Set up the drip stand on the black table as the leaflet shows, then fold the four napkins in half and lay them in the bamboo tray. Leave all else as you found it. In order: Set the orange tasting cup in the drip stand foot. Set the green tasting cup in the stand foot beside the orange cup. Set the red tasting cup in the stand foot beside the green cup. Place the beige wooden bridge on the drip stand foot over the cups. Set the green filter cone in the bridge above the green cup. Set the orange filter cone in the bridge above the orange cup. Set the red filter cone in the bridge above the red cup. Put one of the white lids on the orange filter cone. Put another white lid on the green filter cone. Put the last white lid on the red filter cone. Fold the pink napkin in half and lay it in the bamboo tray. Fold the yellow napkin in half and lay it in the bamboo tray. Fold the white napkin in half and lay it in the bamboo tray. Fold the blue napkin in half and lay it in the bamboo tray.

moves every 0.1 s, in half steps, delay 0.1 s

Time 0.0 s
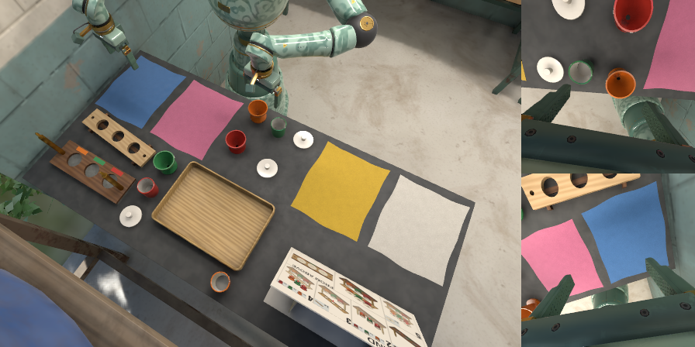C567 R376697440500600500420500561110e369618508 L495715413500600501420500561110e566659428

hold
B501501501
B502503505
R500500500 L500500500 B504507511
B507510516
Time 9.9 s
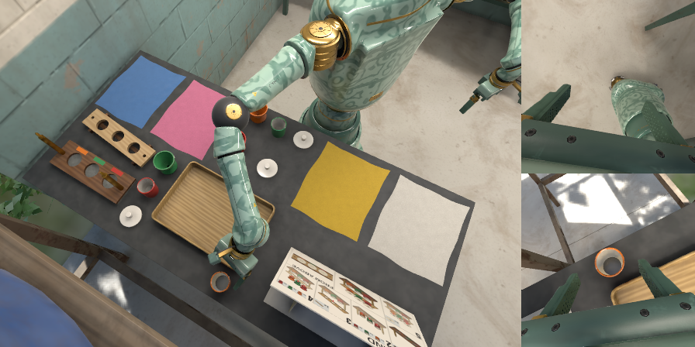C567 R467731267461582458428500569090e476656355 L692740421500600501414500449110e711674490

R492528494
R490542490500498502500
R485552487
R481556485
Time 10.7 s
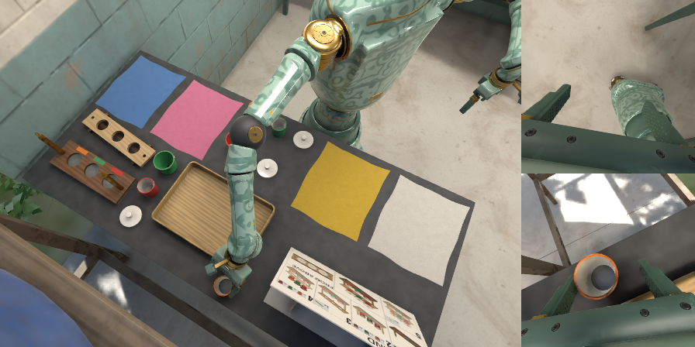C567 R461749261460582458427500568090e489666346 L692740421500600501414500449110e711674490

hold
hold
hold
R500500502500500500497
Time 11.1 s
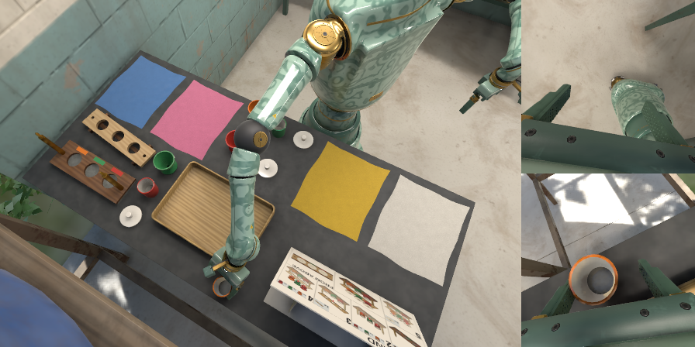C567 R461750261460582458427500568090e489667345 L692740421500600501414500449110e711674490

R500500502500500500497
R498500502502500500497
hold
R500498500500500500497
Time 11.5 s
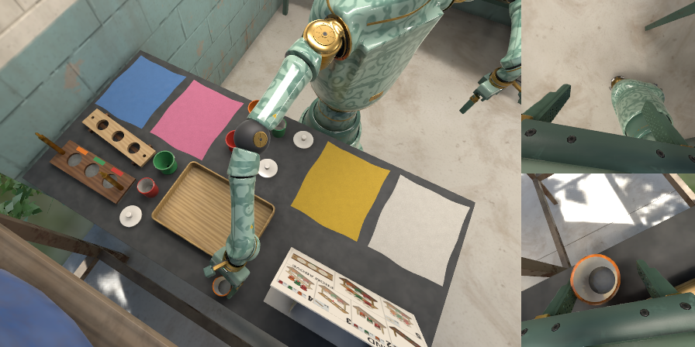C567 R461750261460582458427500568084e489667345 L692740421500600501414500449110e711674490

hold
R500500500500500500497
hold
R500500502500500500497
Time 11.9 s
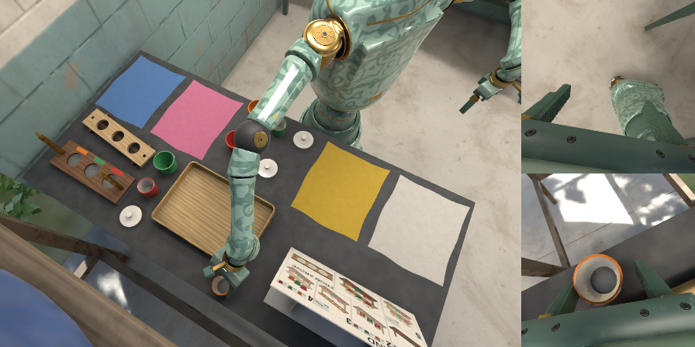C567 R461750261460582458427500568078e490667345 L692740421500600501414500449110e711674490

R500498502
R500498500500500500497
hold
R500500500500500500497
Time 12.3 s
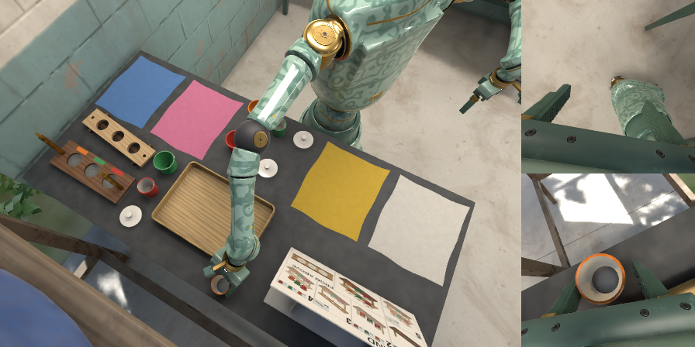C567 R461750261460582458427499568072e489667345 L692740421500600501414500449110e711674490

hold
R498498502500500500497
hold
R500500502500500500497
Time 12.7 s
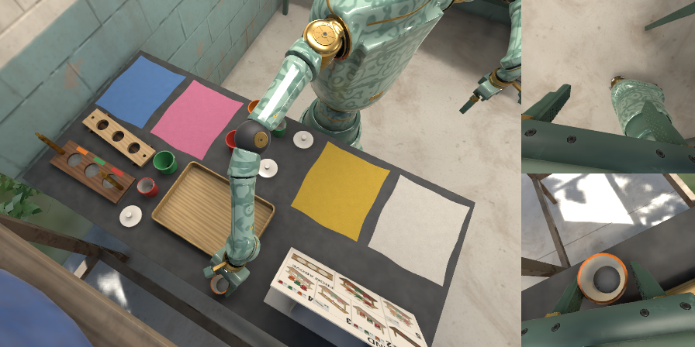C567 R461750261460582458427499568066e489667345 L692740421500600501414500449110e711674490

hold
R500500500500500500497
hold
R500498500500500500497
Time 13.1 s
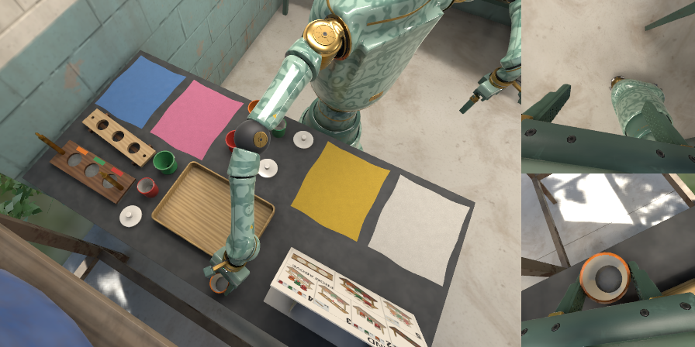C567 R461750261460582458427499568061e489667345 L692740421500600501414500449110e711674490

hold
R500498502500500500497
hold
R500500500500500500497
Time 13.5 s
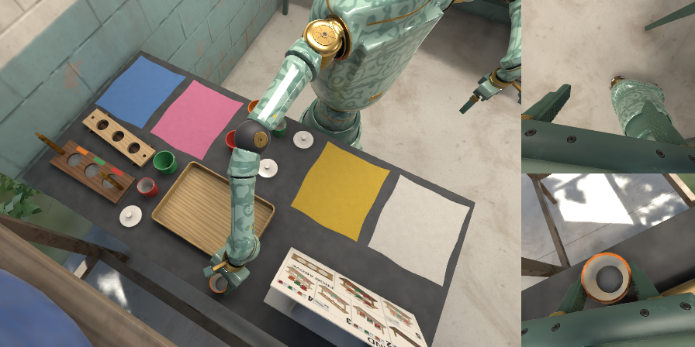C567 R461750261460582458427499568057e489666345 L692740421500600501414500449110e711674490

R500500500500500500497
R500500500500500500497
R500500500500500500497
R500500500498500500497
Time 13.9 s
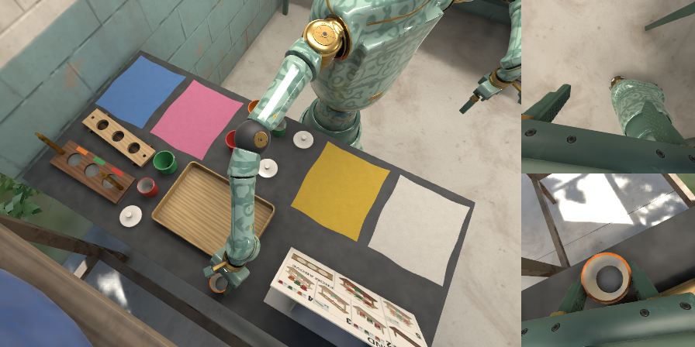C567 R461750261460582459427499568057e490667345 L692740421500600501414500449110e711674490

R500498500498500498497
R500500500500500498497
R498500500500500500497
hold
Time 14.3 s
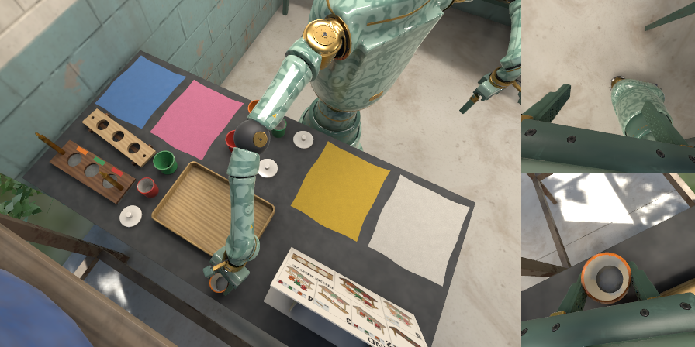C567 R461750261461582458427500568057e489667345 L692740421500600501414500449110e711674490

R500490502
R498474502
R498452500500502500497
R500432500500502500497
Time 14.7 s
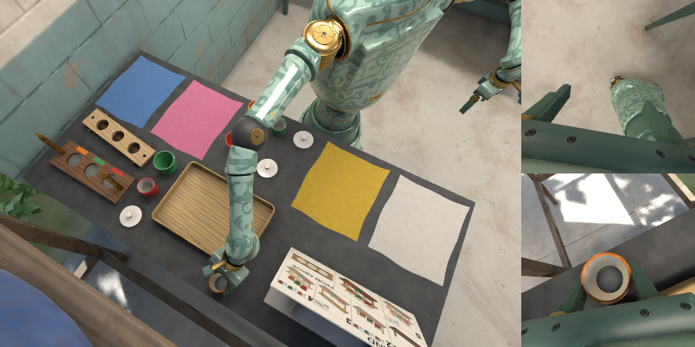C567 R461745261460582458427500569057e486663347 L692740421500600501414500449110e711674490

R500420506500502500497
R501422514500504500497
R501426526500506500497
R504432538500506500497
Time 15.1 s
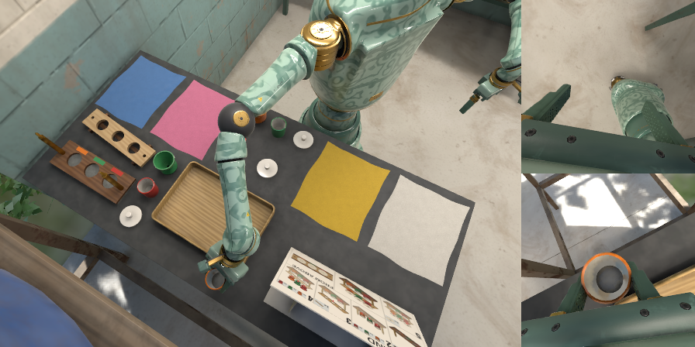C567 R461727264459582459429500571057e478656354 L692740421500600501414500449110e711674490

R504438550500506500497
R502442556502506500497
R502448560502506500500
R503450564500508500497
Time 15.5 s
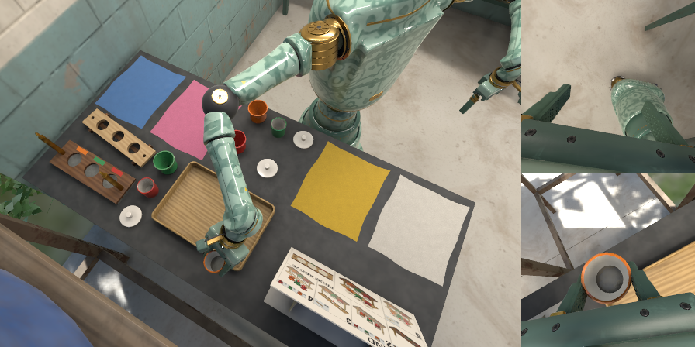C567 R462715276458582461433500574057e468656366 L692740421500600501414500449110e711674490

R501452566500510500497
R497456568500512500497e476516549
R495462570502512500497e476512551
R495464572502512500497e478500551
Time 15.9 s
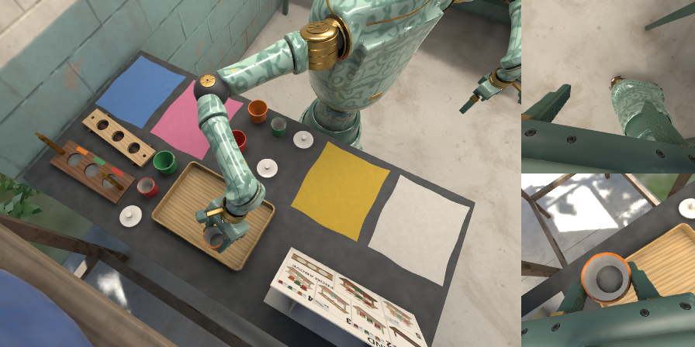C567 R462705291455582465439500579057e461659379 L692740421500600501414500449110e711674490

R495472566502510502500e482488545 Le500498500
R494480554502508502497e488484539
R495488532500506500497e493488522
R498496512500502500497
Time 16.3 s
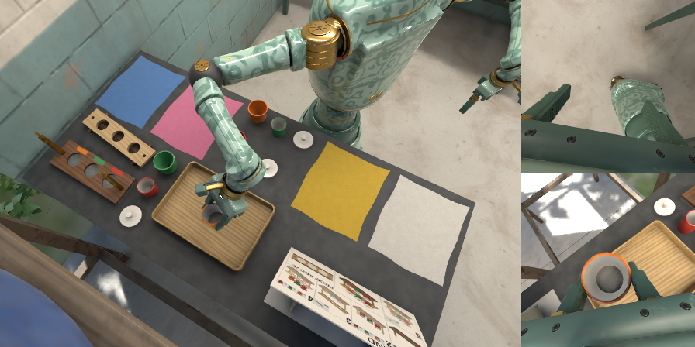C567 R461700303452582467444500583057e458657387 L692740421500600501414500449110e711674490

R500500502502500500497
hold
hold
hold
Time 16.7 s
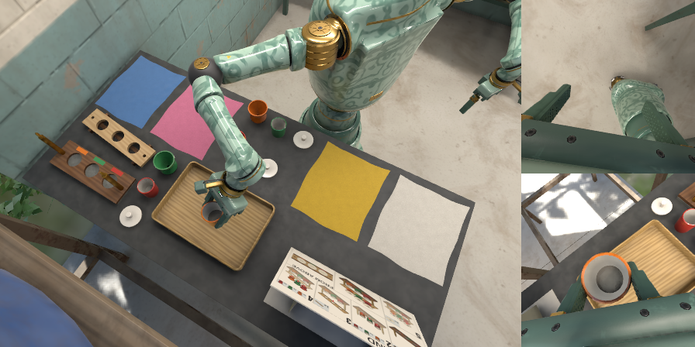C567 R461700303452582468444499583057e458656387 L692740421500600501414500449110e711674490

hold
R502498502
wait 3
B499500500
B497497499
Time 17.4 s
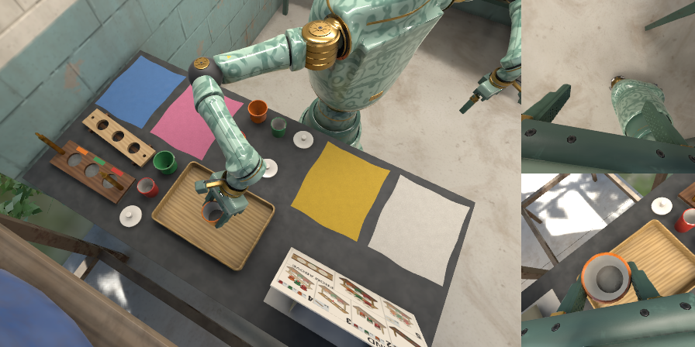C567 R461700303452582468444499583057e458656387 L692740421500600501414500449110e711674490

B493493498
B488490497
B484487496
B481484494
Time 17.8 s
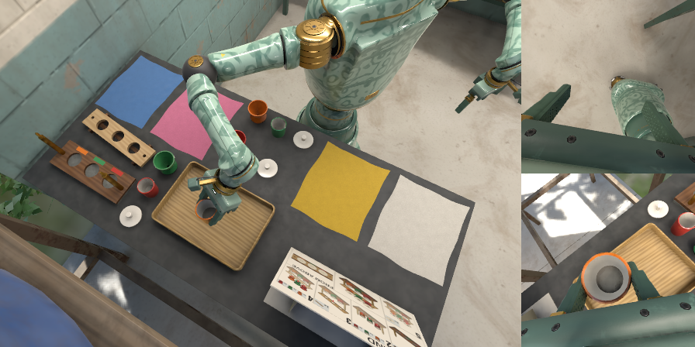C567 R454700306452582469444499583057e452656390 L686740422499600501413500450110e705674491

B478481493
B475478493
B472476492
B469474491
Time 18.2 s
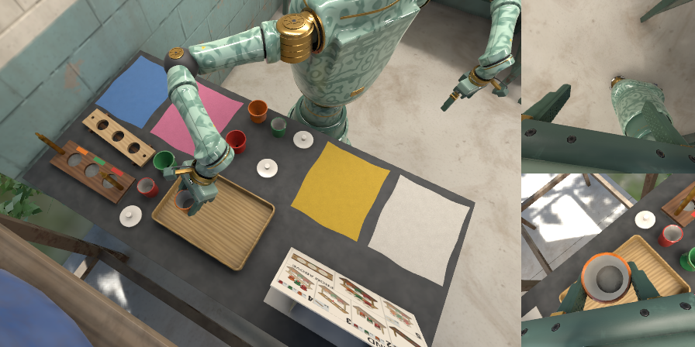C567 R437700313451582470446499584057e437656398 L671740424499600501412500452110e692674493

B467472491
B466470490
B465470490
B463469489
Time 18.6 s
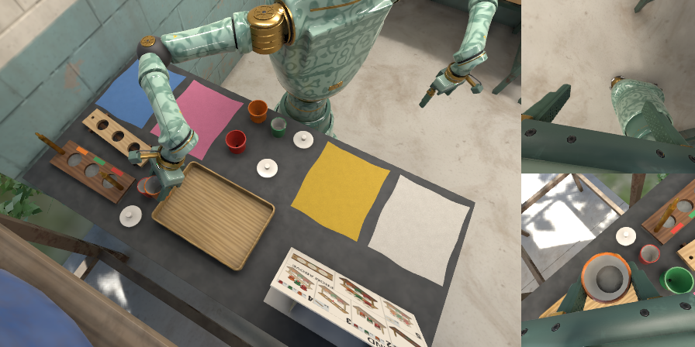C567 R413700325451582471449499586057e416656409 L652740428500600501411500455110e674674496

B462468489
B462468489
B463468489
B463469489
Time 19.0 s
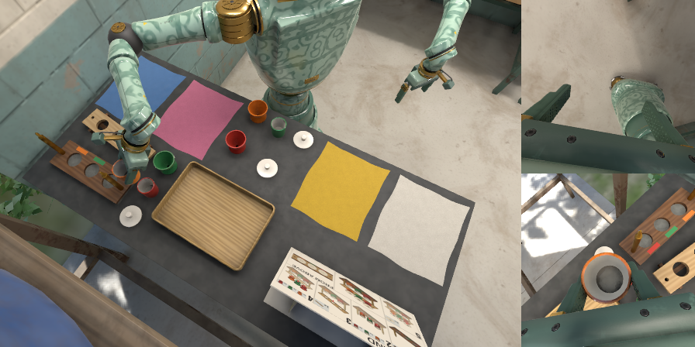C567 R388700338450582473452499588057e394656422 L630740433500600501409500458110e655674500

B464470490
B467471491
B468473491
B470475491
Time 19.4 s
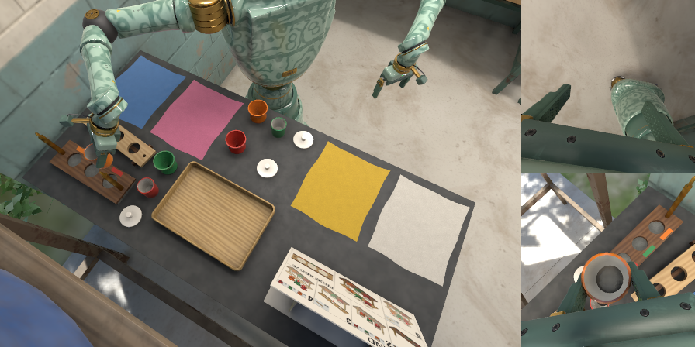C567 R366700350449582474455499589057e374656434 L610740438500600501408500461110e638674505

B473477492
B476479493
B479482494
B483485495
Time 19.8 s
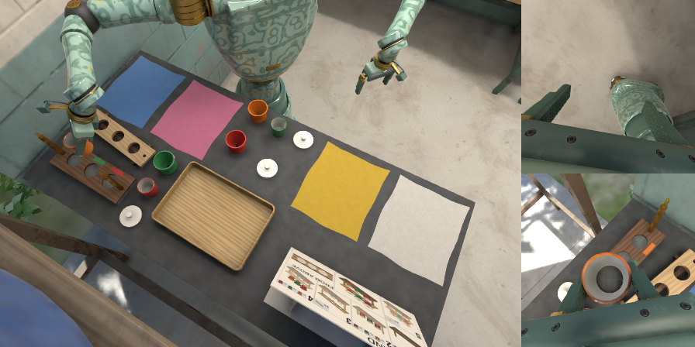C567 R350700360448582476457500590057e360656444 L596740443500600501407500463110e625674508

R502498500 B486488496
B490491497
B493494498
hold
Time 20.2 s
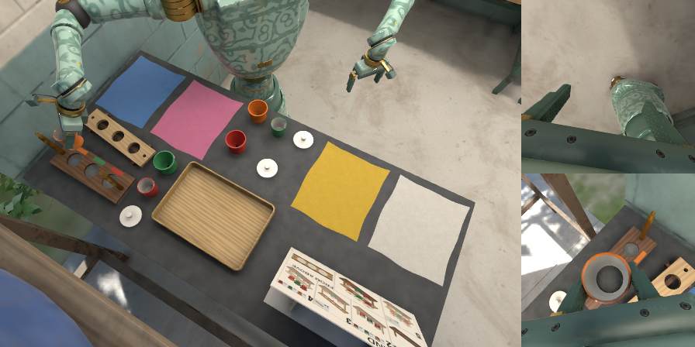C567 R343700364448582476458500591057e354656448 L590740444500600501407500464110e620674510

hold
hold
hold
hold
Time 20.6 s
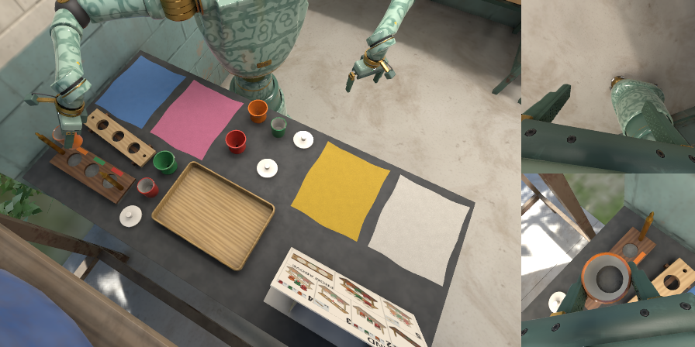C567 R343700364448582476458499591057e354656448 L590740444500600501407500464110e620674510

R488508506
R478518511500502500500e499490514
R467530517500504500500e499482514
R457538520500506500500e499482516
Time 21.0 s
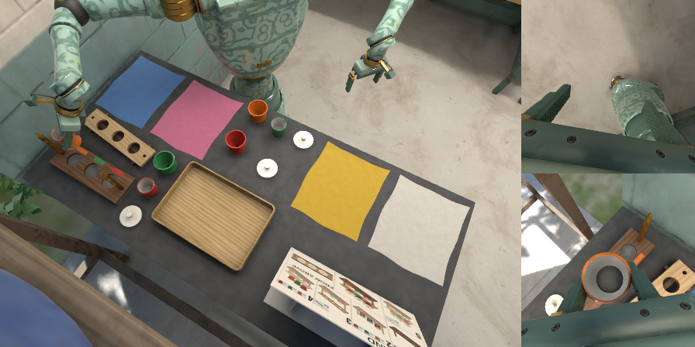C567 R339704366448582477459499591057e354654450 L590740444500600501407500464110e620674510

R455544520498506500500e499486514
R457546518498506500500
R459548516500506500500
R461550514500506500500
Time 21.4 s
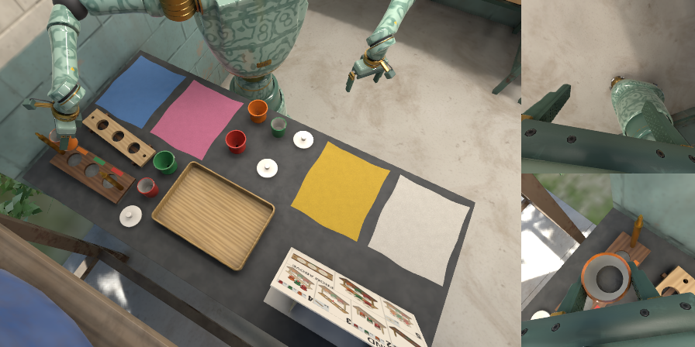C567 R328716371446582480464500593057e354653452 L590740444500600501407500464110e620674510

R462550510498506500500
R462554510500506500500e502514490
R466554507e501514486
R468556501e501516484
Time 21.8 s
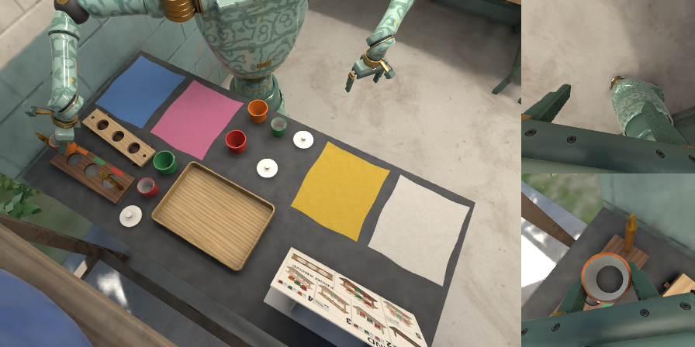C567 R320729372446582481467499594057e354656450 L590740444500600501407500464110e620674510

R470556499
R474554499498500500500
R480544497e507498468
R488530496
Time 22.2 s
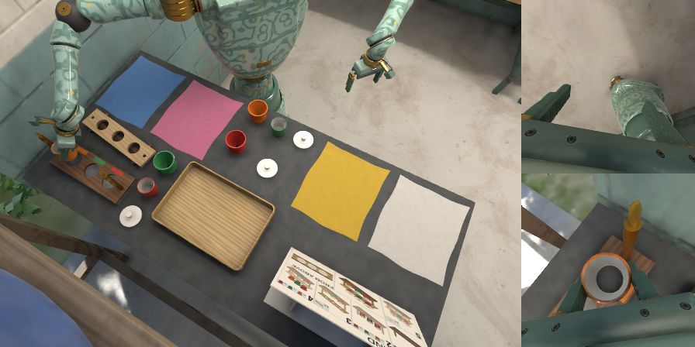C567 R314740371446582481467500594057e355657444 L590740444500600501407500464110e620674510

R494516500
hold
hold
hold
R500502500
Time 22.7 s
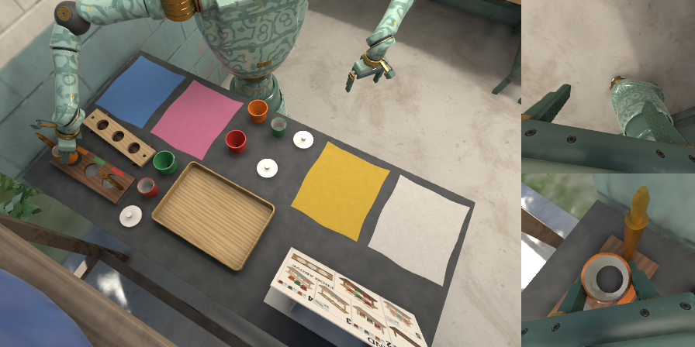C567 R314741372446582481467500594057e355657442 L590740444500600501407500464110e620674510

R500506500
R502508500
R502510500
R500510500
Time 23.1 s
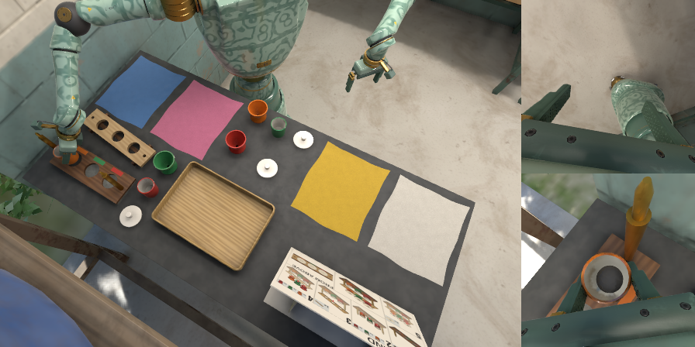C567 R314743371446582481467500594057e355657441 L590740444500600501407500464110e620674510

R500510500e501496486
R502508500e501494486
R502508500e502496488
R500508502e500498490
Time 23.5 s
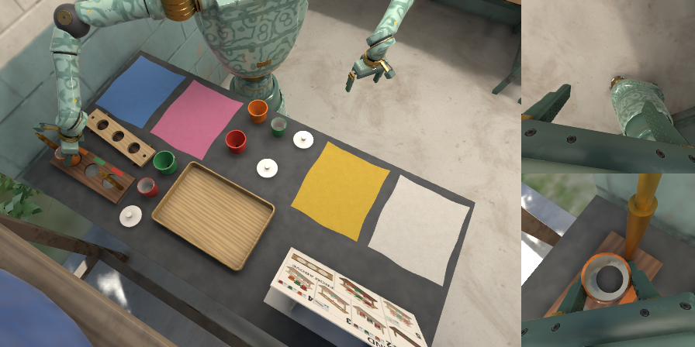C567 R314745371446582481467500594057e356656438 L590740444500600501407500464110e619674510

R500506502e500498490
R500506500
R500506500
R500498500
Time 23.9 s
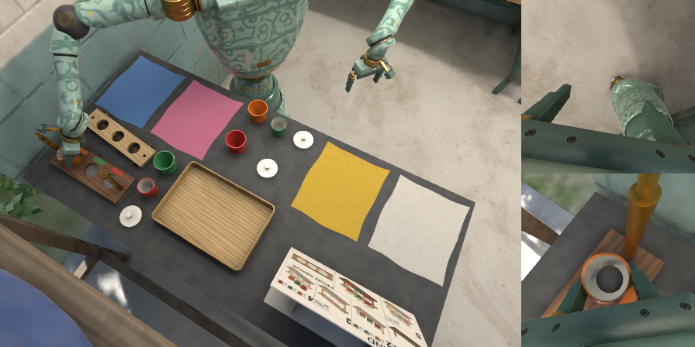C567 R314747371445582481467500594057e356656436 L590740444500600501407500464110e619674510

hold
hold
R500498502500500500497
R500498502500500500497
R500500500500500500497
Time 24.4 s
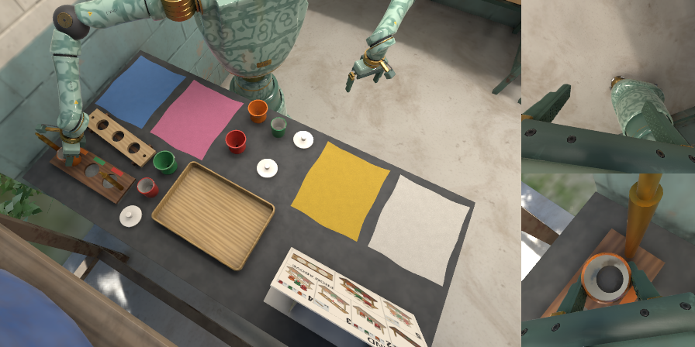C567 R314747371446582481467500594057e356656437 L590740444500600501407500464110e619674510

R500500500500500500522
hold
hold
R502492502
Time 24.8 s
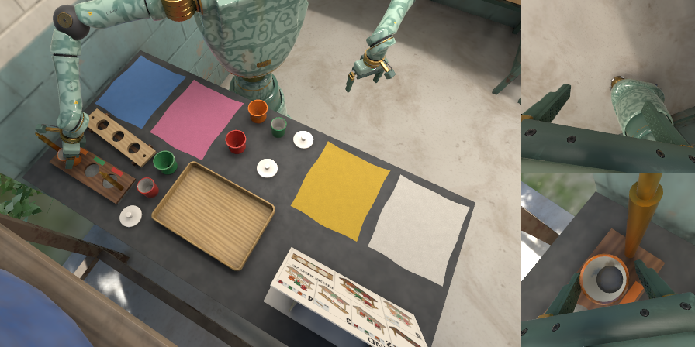C567 R314747371446582481467500594079e356656436 L590740444500600501407500464110e619674510

R504482504
R508472506
R512466504
R512460504
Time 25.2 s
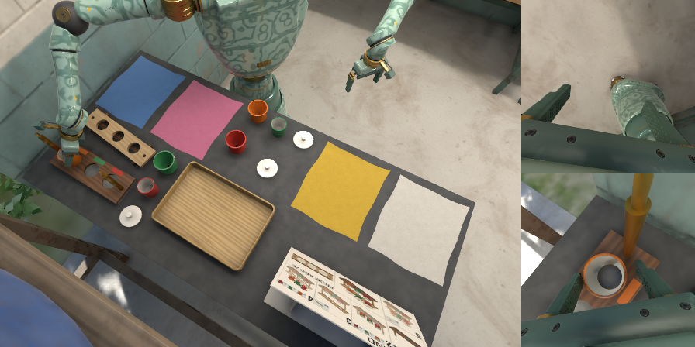C567 R316741372446582481467500594079e355654441 L590740444500600501407500464110e619674510

R512456506
R514456507
R514454505
R508468504
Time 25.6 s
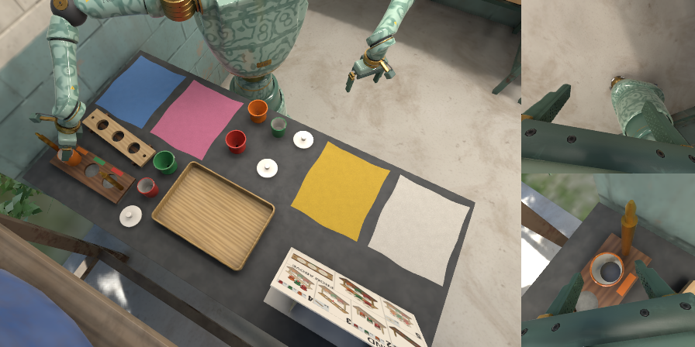C567 R319731373446582481467500594079e354651447 L590740444500600501407500464110e619674510

R502488502
hold
hold
hold
hold
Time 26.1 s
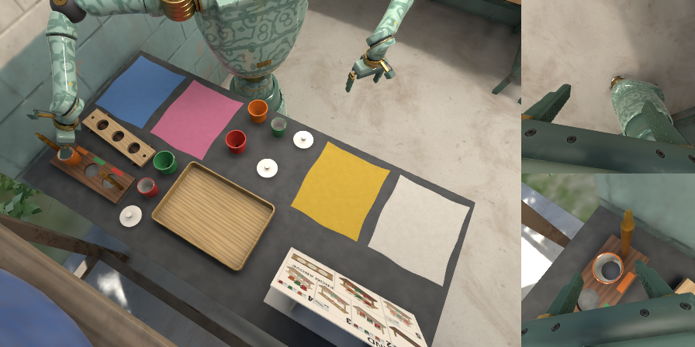C567 R319730373446582481467500594079e354651448 L590740444500600501407500464110e619674510

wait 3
R516490507502502496500e498504512
R537476515502506492505
R559464522504510488500
R575458527505512486503
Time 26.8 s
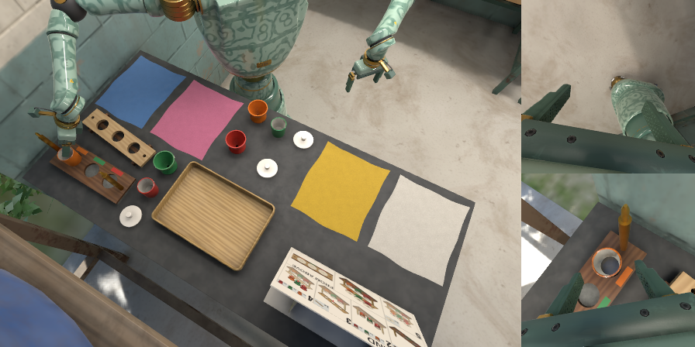C567 R325726375449584483470500595084e354650451 L590740444500600501407500464110e619674510

R587460527505514484500e499490520
R591466526505514482500
R595476522503514484500
R599486520503514486500
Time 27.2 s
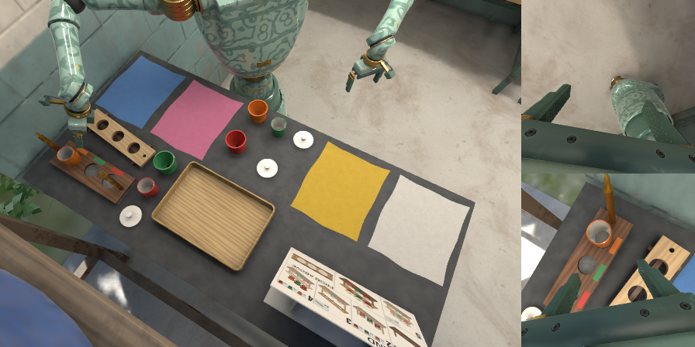C567 R344718381458590491479501598087e354648454 L590740444500600501407500464110e619674510

R601492516503512486500e501504482
R601494512502512488500e501510478
R600494508502512488500e503510468
R602494506502512488500e502510462
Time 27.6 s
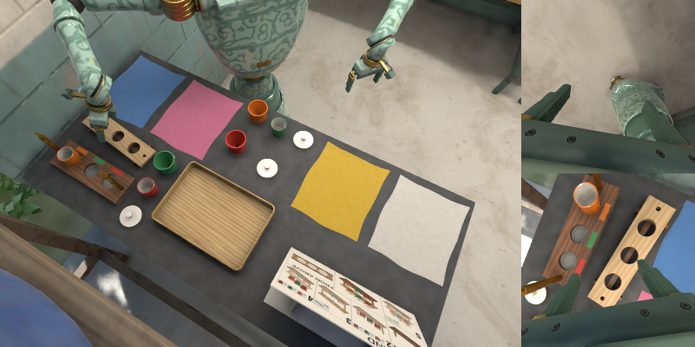C567 R366716384466594495489501599087e354649449 L590740444500600501407500464110e620674510

R602494504502512488500e504512456
R600496504502510488500
R600498506502510488500
R602498506502512488500
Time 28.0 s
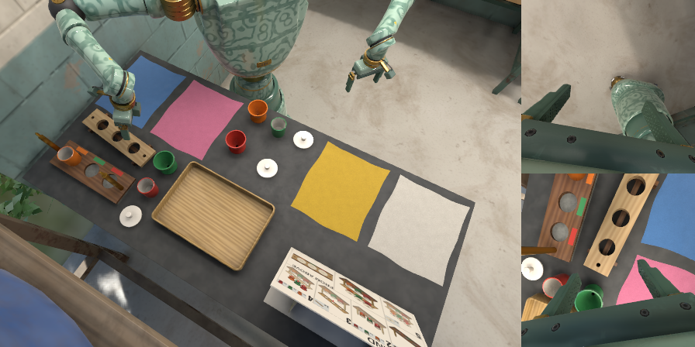C567 R391715385474597498498501600087e356651438 L590740444500600501407500464110e619674510

R602498506502512488500
R600498508502510488500
R599500512502510488500
R597500512500508490500
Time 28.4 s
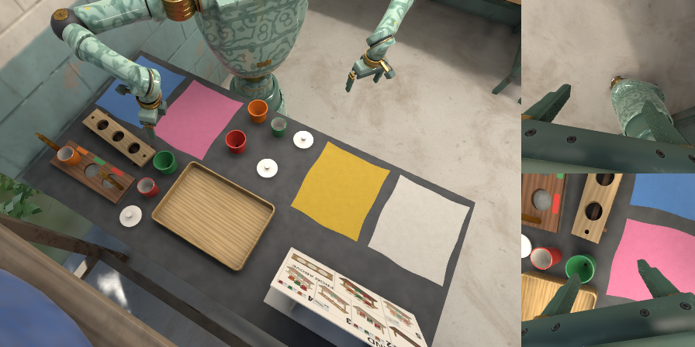C567 R411715386482598501506500600087e361654424 L590740444500600501407500464110e619674510

R599502514500508492500
R599502514500508494500
R599502514500508494500e555510426
R599504516500508492500e561508430
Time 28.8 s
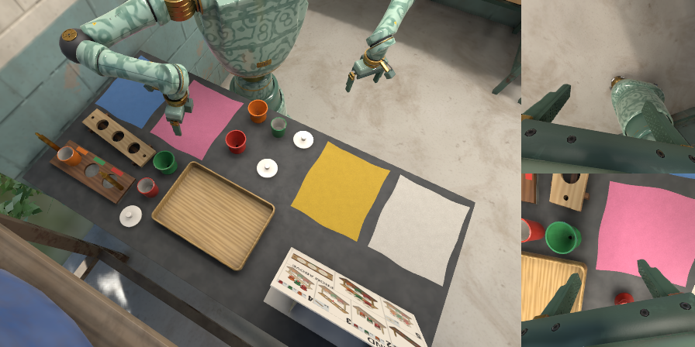C567 R432715389486599501512500599087e372657407 L590740444500600501407500464110e619674510

R597504518498506492500
R597504518498506492500
R597504516500508492500
R597506516500508492500
